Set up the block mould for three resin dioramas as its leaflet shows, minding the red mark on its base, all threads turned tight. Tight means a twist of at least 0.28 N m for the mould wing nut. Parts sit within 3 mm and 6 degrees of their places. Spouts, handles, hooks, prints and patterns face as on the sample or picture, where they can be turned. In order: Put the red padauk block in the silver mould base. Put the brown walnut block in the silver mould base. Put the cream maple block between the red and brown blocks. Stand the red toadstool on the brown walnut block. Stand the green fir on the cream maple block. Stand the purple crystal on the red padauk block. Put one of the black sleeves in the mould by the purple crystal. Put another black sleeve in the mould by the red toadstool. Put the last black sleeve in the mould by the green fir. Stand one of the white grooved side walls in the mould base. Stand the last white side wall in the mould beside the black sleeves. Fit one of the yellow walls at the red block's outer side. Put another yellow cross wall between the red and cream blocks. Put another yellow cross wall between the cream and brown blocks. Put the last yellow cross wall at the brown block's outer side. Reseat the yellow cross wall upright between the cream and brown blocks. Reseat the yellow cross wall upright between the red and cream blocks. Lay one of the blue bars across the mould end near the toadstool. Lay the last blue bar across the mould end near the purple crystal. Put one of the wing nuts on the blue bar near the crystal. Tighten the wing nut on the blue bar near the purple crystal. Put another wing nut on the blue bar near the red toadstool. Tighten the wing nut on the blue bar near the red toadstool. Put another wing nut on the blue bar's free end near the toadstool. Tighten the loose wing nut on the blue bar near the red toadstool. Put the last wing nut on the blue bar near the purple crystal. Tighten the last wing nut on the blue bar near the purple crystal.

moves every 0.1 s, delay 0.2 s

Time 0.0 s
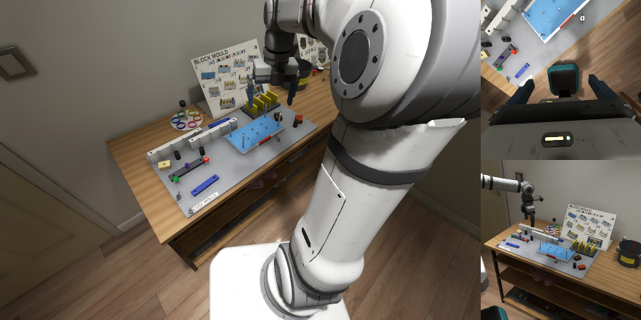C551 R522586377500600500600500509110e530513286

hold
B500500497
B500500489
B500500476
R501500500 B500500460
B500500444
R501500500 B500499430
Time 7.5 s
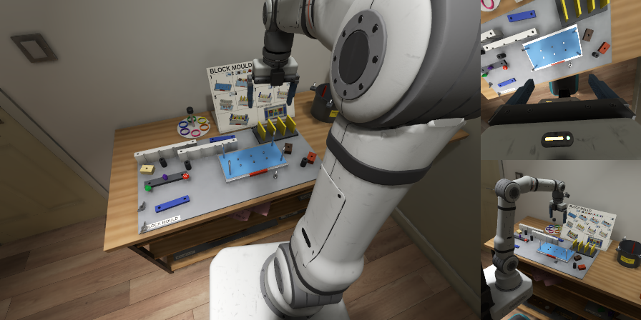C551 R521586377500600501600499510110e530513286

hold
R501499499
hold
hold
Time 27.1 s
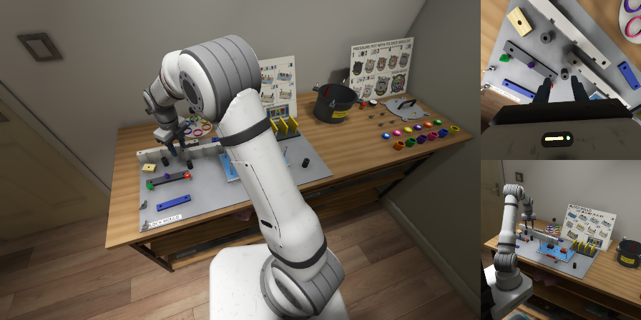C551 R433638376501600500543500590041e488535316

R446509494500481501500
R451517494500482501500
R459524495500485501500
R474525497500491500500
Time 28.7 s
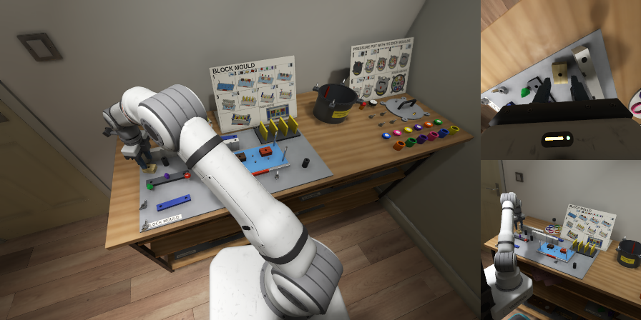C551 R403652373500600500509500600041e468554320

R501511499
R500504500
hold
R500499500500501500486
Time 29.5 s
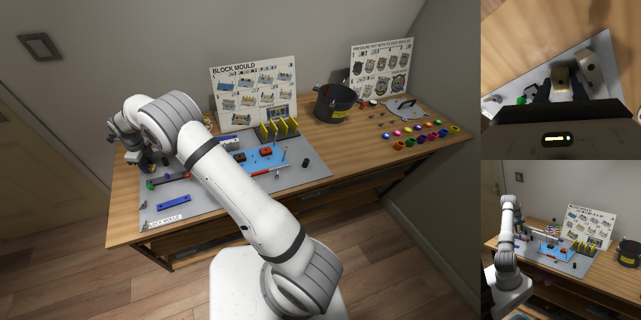C551 R402659372500600500510500600036e466557321

hold
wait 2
R500492500
R501482500
R506470501500499500500
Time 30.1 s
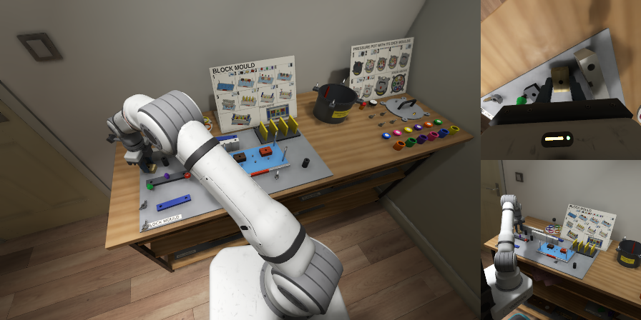C551 R402659372500600500509500600033e466557321

R514463502500498500500
R528465504500497500500
R541473505500496500500
R549481507500495500500
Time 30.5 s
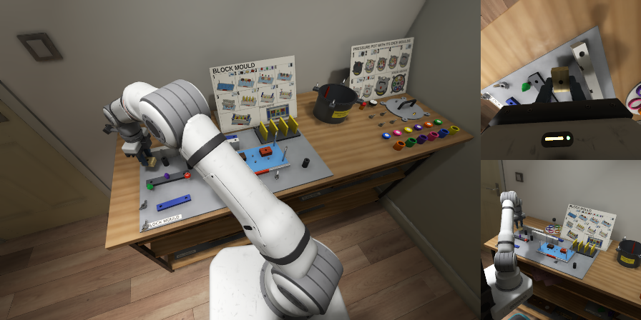C551 R406646373500600500508500600033e470551319

R552485507500494500500
R553487507500494500500
R553487507500495499500
R553487507500495499500
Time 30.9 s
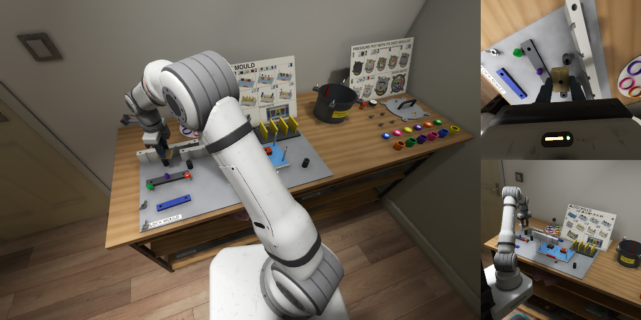C551 R430638376499600500499500600033e487536316

R553487507500494499500
R553487508500494500500
R552487508500495500500
R552487507500495499500
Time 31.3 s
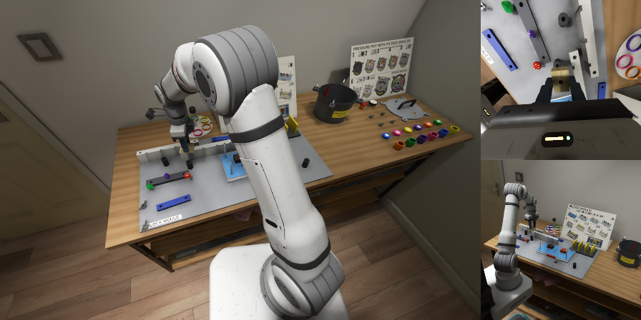C551 R449633379500600500492500600033e496530314

R553487507500495499500
R553489507500494500500
R554492508500494500500
R553499508500494499500
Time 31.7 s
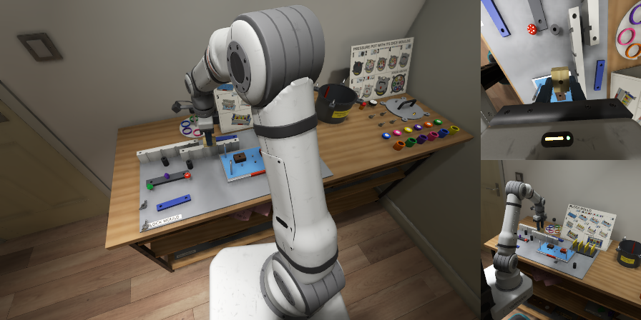C551 R475628382499600500483500599033e511523310

R552508507500495499500
R548520507500495500500
R543529506500496500500
R538535506500496499500
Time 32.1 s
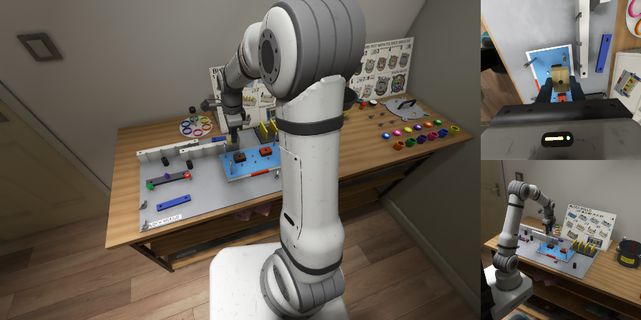C551 R496631385499600500475500597033e519522311

R533536505501497499500
R524531503501498500500
R514523501500499500500
R505515500
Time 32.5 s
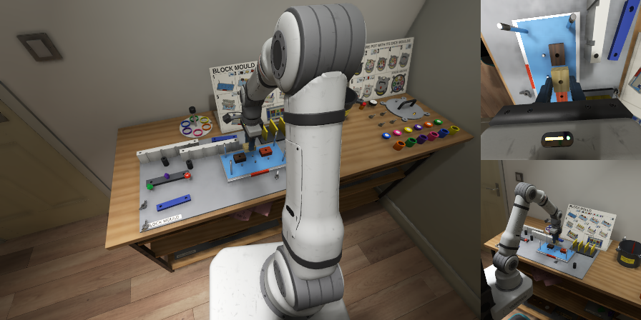C551 R509644387500600500471500596033e522524317

R502510500
R501505500
R500502500
hold
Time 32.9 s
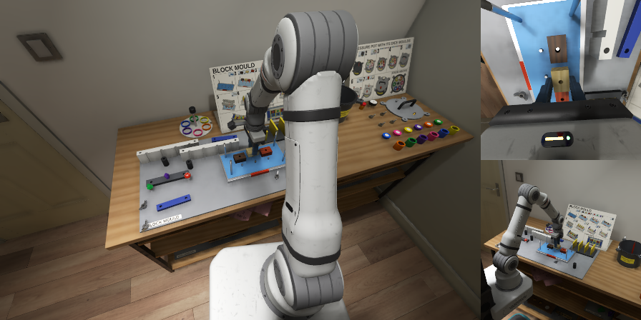C551 R512650387500600500470500595033e523527321

R500500500
hold
hold
R500500500500499500500
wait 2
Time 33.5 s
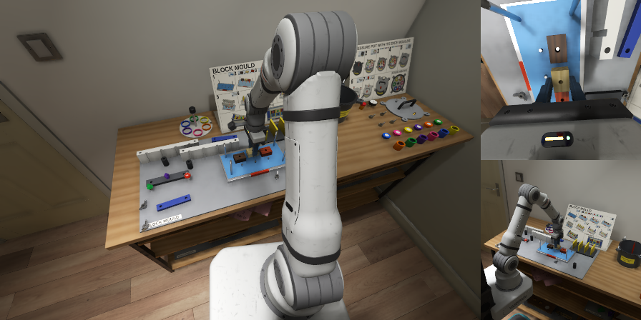C551 R512650387500600500470500595033e523527322

hold
R500502499
R500504499501501499500
R500505499
R500505499
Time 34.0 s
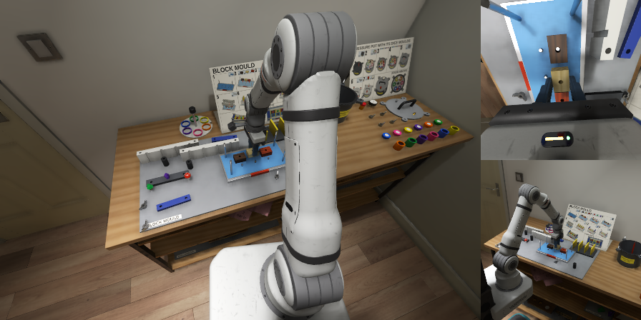C551 R512651387500600500470500595033e523527322

R501505500
R501504500
R500504500
R500504499
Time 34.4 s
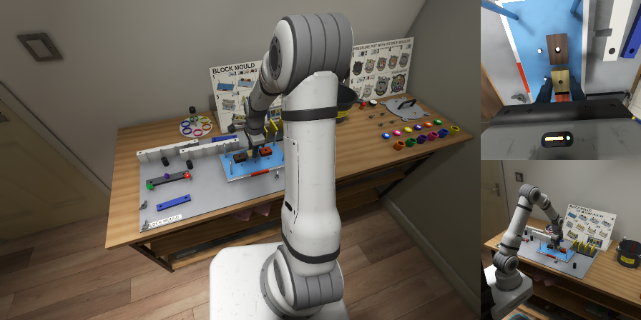C551 R512654387501600501470499595033e523528323

R500503500
hold
R500501500
hold
hold
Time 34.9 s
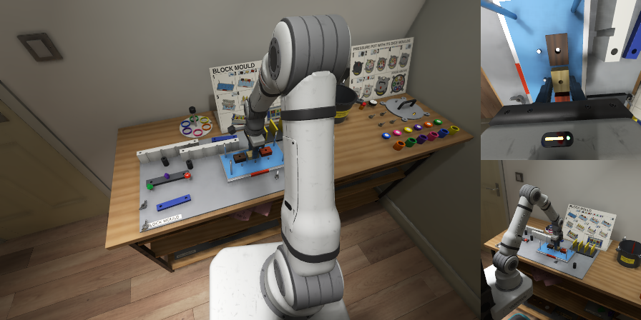C551 R512655387501600501470499595033e523529324

R500501500500500500510
R500501500500500500507
hold
hold
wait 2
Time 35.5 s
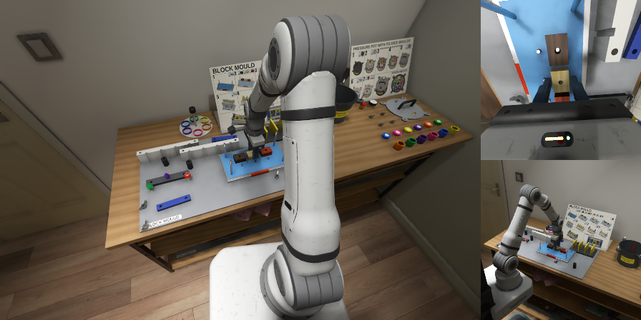C551 R512655387501600501470500595040e523529324

R499492499
R498482499
R491469496
R483462493500500500497
R471462489
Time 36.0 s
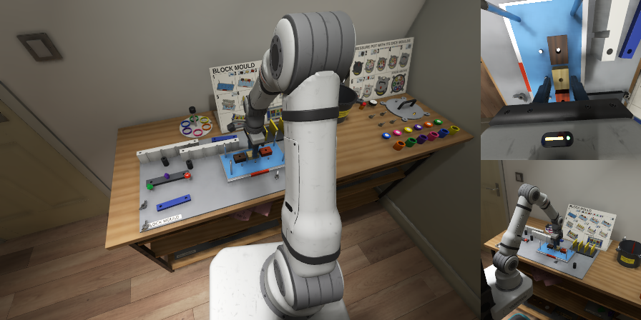C551 R511650387501600501470499595040e523527322

R462468485
R455477482
R452485481
R450495480
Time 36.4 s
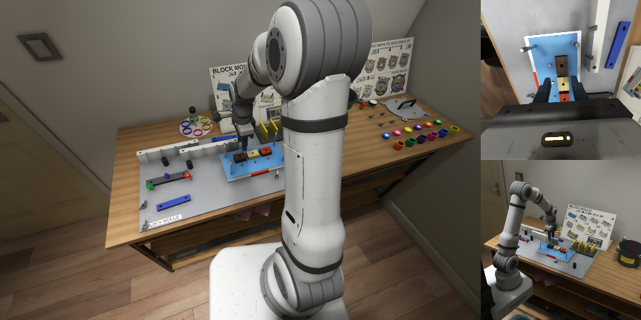C551 R498635381501600501470499595040e520522311

R449503480
R449510479
R450515480
R451517480
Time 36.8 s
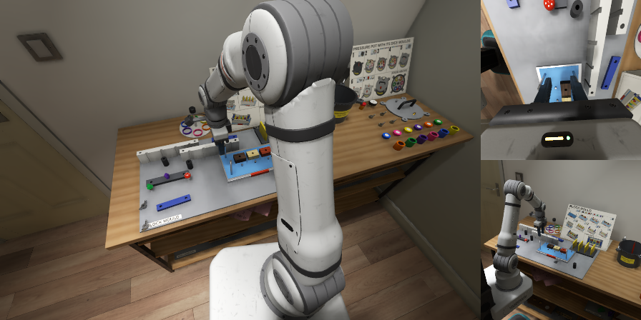C551 R474635372501600501470499595037e510521306

R451518481
R454520481
R459523483499499501500
R472522489
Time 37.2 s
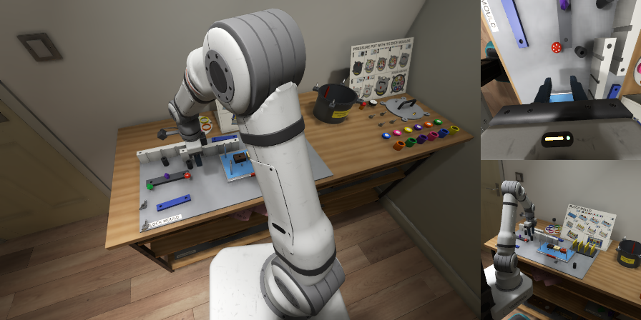C551 R456641365501600501470499595037e502524307

R486518495500500501500
R496510498
hold
hold
